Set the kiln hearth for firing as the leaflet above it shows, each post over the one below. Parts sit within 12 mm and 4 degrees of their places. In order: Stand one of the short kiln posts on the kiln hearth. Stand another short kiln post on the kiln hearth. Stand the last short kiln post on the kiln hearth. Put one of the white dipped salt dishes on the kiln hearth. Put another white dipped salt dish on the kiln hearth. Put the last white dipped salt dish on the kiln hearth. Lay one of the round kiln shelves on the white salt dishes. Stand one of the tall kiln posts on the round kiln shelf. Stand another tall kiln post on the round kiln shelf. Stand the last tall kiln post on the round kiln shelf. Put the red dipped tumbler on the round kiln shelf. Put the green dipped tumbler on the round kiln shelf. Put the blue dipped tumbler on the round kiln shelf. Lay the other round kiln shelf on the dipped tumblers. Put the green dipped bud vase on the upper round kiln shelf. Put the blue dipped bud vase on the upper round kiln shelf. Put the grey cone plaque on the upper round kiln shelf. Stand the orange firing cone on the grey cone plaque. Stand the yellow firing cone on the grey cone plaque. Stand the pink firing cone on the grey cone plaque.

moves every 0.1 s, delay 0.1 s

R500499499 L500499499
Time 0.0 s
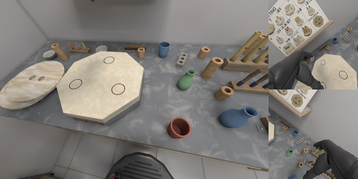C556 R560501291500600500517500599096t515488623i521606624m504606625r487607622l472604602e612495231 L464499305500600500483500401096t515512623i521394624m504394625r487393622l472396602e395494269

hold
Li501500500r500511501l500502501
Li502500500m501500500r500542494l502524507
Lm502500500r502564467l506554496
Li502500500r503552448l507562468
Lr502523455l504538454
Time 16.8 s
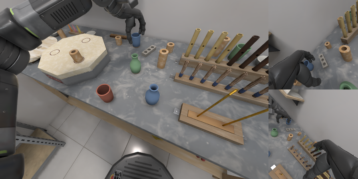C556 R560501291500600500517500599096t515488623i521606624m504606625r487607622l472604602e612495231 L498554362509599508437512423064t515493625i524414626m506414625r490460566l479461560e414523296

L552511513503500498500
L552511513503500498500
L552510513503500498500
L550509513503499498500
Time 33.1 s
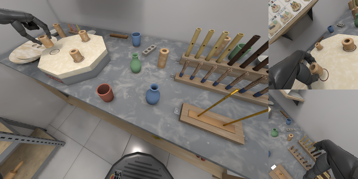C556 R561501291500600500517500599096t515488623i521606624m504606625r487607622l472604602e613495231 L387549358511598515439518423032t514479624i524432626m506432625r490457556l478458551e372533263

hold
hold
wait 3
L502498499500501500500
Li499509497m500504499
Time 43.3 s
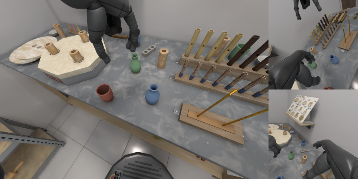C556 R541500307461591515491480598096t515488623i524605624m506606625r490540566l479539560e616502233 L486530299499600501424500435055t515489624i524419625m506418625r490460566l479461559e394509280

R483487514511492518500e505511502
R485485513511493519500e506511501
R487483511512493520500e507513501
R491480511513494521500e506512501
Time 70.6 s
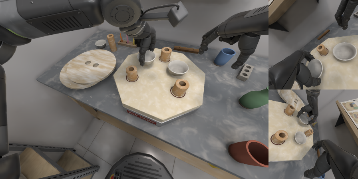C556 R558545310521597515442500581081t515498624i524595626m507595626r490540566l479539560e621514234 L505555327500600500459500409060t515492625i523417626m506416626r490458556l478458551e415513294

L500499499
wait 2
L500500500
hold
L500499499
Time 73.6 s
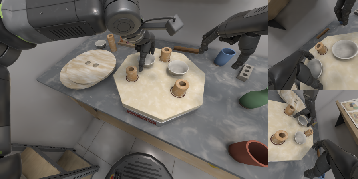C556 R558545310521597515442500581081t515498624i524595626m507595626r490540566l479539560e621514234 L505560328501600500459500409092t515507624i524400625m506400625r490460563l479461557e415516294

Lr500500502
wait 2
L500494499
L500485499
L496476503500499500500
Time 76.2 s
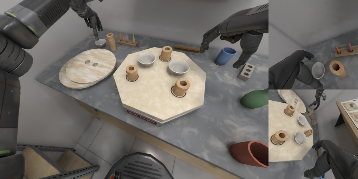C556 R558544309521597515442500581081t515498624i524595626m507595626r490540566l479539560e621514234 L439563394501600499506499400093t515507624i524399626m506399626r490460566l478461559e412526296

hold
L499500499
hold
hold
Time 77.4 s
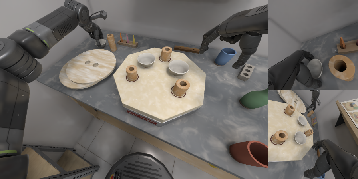C556 R558545309521597515442500581081t515498624i524595626m507595626r490540566l479539560e621514234 L436578396501600500510500401078t515500625i524406626m506407625r490460566l478461559e411533297

Lt500496500i500503500m500505500
Lt500496500i500503500m500505500
Lt500496500i500503500m500505500
Lt500497500i500503500m500505500
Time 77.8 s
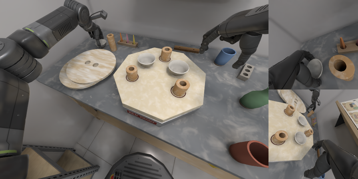C556 R558545309521597515442500581081t515498624i524595626m507595626r490540566l479539560e621514234 L436578396501600500510500401069t515495625i523410626m506413626r490460566l478461559e411533297

Lt500496500i500503500m500505500
Lt500501500i500503500m500501500
Li500503500
L500498498i500504500
hold
Li500504500
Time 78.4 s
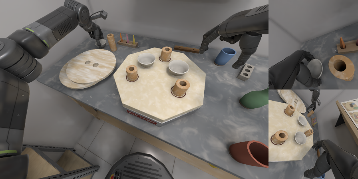C556 R558545309521597515442500581081t515498624i524595626m507595626r490540566l479539560e621514234 L437578396501600500510500401064t515495625i523415626m506417626r490460566l478461559e411533297

Lt500496500i500500499m500502500
Lt500491500i500502500m500504499r500499498l501500498
Lt501487500i500503500m500506499r500500497
Li500505500l501500497
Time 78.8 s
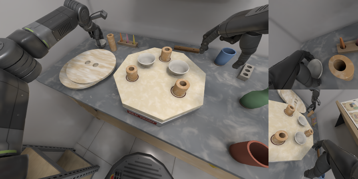C556 R558545309521597515442500581081t515498624i524595626m507595626r490540566l479539560e621514234 L437577396501600500510500401062t515494625i524416625m506417626r490460565l479461559e411533297

Lt501489500i499507500m500507499r500500497
Lm500508499r500500497l501500498
Ll500500498
Lm500507499r500500497l500500498
hold
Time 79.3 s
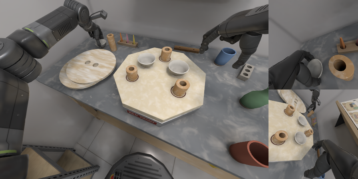C556 R558545309521597515442500581081t515498624i524595626m507595626r490540566l479539560e621514234 L436577396501600500510500401060t516493625i523417626m506418625r490460561l479460556e411533297

Lt500489500r500499497l500499498
L500497498
L500488496500502500500
L501478492500504500500t499488499r499499499l500499498
L504469481500507500500
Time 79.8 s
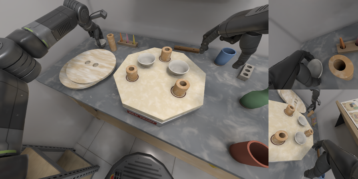C556 R558545309521597515442500581081t515498624i524595626m507595626r490540566l479539560e621514234 L437576395500600500509500400060t516493625i523417626m506418625r490459558l479459553e411532297

L506466468500509500500e474483485
L508466460500510500500r500499499
L510469455500510500500
L514473453499510500500
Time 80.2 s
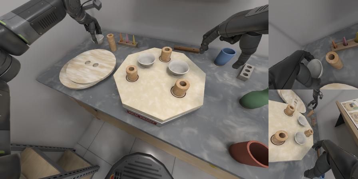C556 R558545309521597515442500581081t515498624i524595626m507595626r490540566l479539560e621514234 L439564385500600500498500400060t515492624i523417626m506418625r490458557l478459551e401526291

L516474451499510500500
L518475450499510500500e480490482
L520476449499510500500
L522478448499510500500
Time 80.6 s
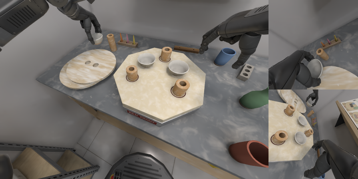C556 R558545310521597515442500581081t515498624i524595626m507595626r490540566l479539560e621514234 L444555369500600500486500401060t514492624i523417626m506418625r490458556l478459551e391523283

L523480449499510499500
L526481449499510499500
L528482450499510500500t501489500r500499499
L530484451500511500500e501489496
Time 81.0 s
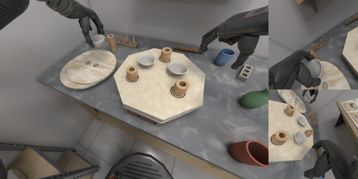C556 R558545310521597515442500581081t515498624i524595626m507595626r490540566l479539560e622514234 L455546347500600500471500404060t514492624i523417626m506418625r490458556l478459551e386521278

L531486451500511500500e501488496
L533488452499511500500
L536489453499511500500
L538492455499511500500
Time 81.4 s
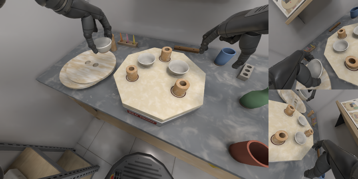C556 R558545310521597515442500581081t515498624i524595626m507595626r490540566l479539560e621514234 L467541327500600500457500410060t515493624i523417626m506418625r490457556l478459551e386516276

L539495457499512500500
L542498459499512500500e521486511
L544502462500513499500e525486512
L546508465500514499500e529488514
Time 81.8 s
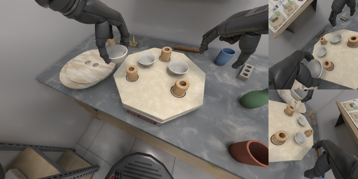C556 R558545310521597515442500581081t515498624i524595626m507595626r490540566l479539560e621514234 L481539312499600500445500417060t515493624i523417626m506418625r490457556l478459551e393511280

L545514469499514499500
L541522476499514500500
L536528483500515500500
L524530489500513500500
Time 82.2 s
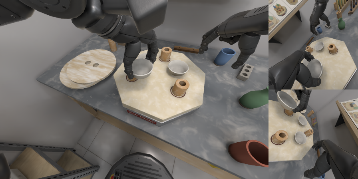C556 R558545310521597515442500581081t515498624i524595626m507595626r490540566l479539560e621514234 L501544299500600499429499430060t515493624i523417626m506418625r490457556l478459551e405508287

L512525495500510499500
L503515498500506499500
hold
hold
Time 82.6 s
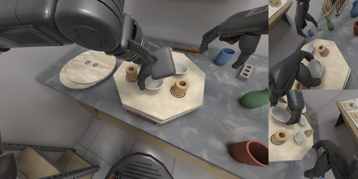C556 R558545310521597515442500581081t515498624i524595626m507595626r490540566l479539560e621514234 L508554296500600499419499441060t515493624i523417626m506418625r490457556l478459551e409513291

hold
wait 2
L499499501
hold
hold
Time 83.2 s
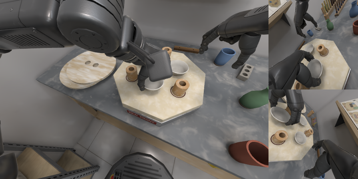C556 R558545310521597515442500581081t515498624i524595626m507595626r490540566l479539560e621514234 L508555296500600499419500442060t515493624i523417626m506418625r490457556l478459551e409514291

hold
L500503500
L500507500
L500510500
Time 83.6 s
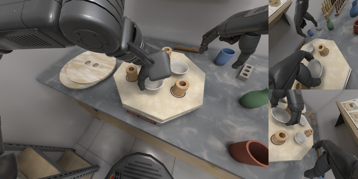C556 R558545310521597515442500581081t515498624i524595626m507595626r490540566l479539560e621514234 L508556297500600500419500442060t515493624i523417626m506418625r490457556l478459551e409514292

L500509499e500502501
L499506499
L499501499
hold
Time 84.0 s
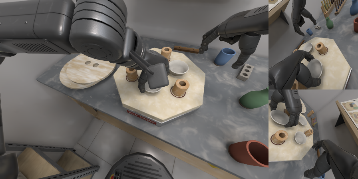C556 R558545310521597515442500581081t515498624i524595626m507595626r490540566l479539560e621514234 L508559297500600500419500442060t515493624i523417626m506418625r490457556l478459551e409515292

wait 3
R499490499t500499500i500501500m500501500 Lt501494500i500503500m500503500
R499480499 Lt500501500i500501500m500501500
R499469499 Li500499500m500499500
R499463499 Lt500501500i500498500m500498500
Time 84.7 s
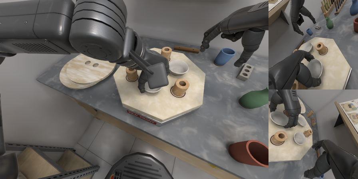C556 R558543310521597515442500581082t515498624i524595626m507595626r490540566l479539560e621513234 L508559297500600499419500442060t515493624i524417626m506418626r490457556l478459551e409515292

R499458499e490482502 Lt500501500i500497500m500497500
R499459499e490482502 L499498499t500502500i500497500m500497500
R499466499e491485502 L499493500t500508500i500491500m500490500r500501504l500500502
R499474499 L500486500t500507500i500491500m500489500r500501503l500501503
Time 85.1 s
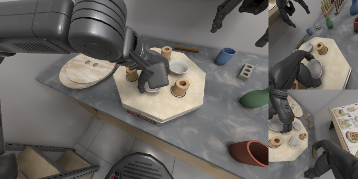C556 R558526309521597515442500581083t515497624i524596626m507596626r490540566l479539560e617506235 L508559296500600499419499442066t515495624i524414626m506415626r490457556l478459551e409515292

R499485499 L500483499r500502507l501502506
L500484499t500501500r500501504
L499490499l500500503
L499495499r500500502l500500502
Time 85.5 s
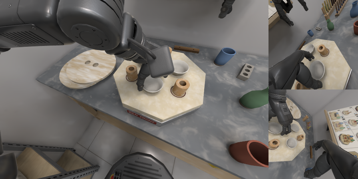C556 R558520310521597515442500581083t515497624i524596626m507596626r490540566l479539560e615504236 L508554297500600499419500442082t515502624i524405626m506405626r490459562l479461556e410513291

Lr500500502l500500502
Lr500500502l501501502
Lr500500502
Li500499500m500501500
Lt500502500i498496500m499514498
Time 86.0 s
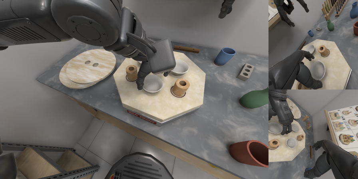C556 R558520310521597515442500581083t515497624i524596626m507596626r490540566l479539560e615504235 L508553297500600499419500442082t515502624i524405626m506405626r490459565l479461559e410512291

Lt500506500i495493499m499540481
Lt500509499i493491498m500546462
Lt500508499i493493498m501533456
Li496496499m501514471
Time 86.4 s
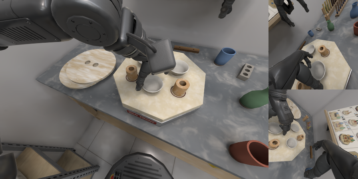C556 R558520310521597515442500581083t515497624i524596626m507596626r490540566l479539560e615504235 L508553297500600499419500442073t515508624i519398625m505443607r490459565l479461559e409512291

hold
Lm500502493
hold
L498496499500502500500t500490502i500505502
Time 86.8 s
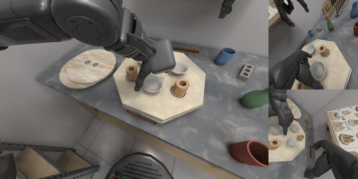C556 R558520310521597515442500581083t515497624i524596626m507596626r490540566l479539560e615504235 L508553297500600499419500442072t515512623i515394624m506457576r490459565l479461559e409512291

L494490498500505500500t500485502i500511502
L484485497500510500500t500485501i500511502
L469485495500514500500t500490500i500512500
L456488497500517500500t500491499i500510499e458517482
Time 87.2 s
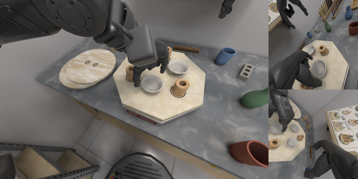C556 R558520309521597515442500581083t515497624i524596626m507596626r490540566l479539560e615504235 L504549296500600500414499450051t515497625i515405626m506457574r490459565l479461559e406513290

L448493502500518500500t500489500i500510500e453523478
L445498510500518500500t500488500i500511500e455527476
L446503517500517500500t500489500i500513500e462528477
L448506523500517500500t500491500i500511500
